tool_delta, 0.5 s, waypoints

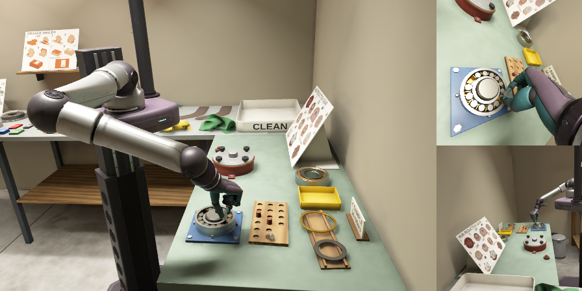R -11 535 819, 0 100 0, 72 0 69, 3, tips 15 34 124, 16 60 125, 7 45 63, -10 43 56, -22 42 51. Base. Camera 1461, -2 37 93, 100 6 0

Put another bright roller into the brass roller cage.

R496500515500500500497t501511496i502490496m500500500r500500500l500500500 B500500500
